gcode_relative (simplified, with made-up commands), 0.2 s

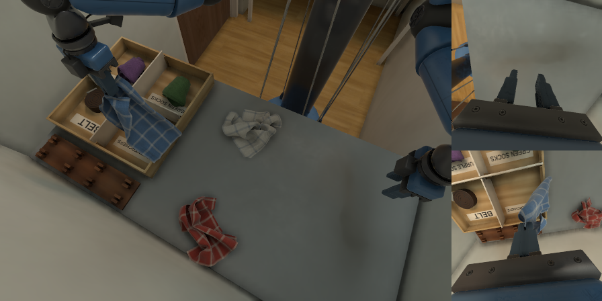R 515 -380 296, 9 1 -100, -3 100 0, 2. L 371 312 186, 0 0 -100, 100 3 0, 36. Base. Camera 665 47 731, -31 -22 -93, -49 87 -4

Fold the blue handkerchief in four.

T1 G91 G1 X0.1 Y-8.3 Z-1.0 A0.3 B1.0 C0.1 S0.5
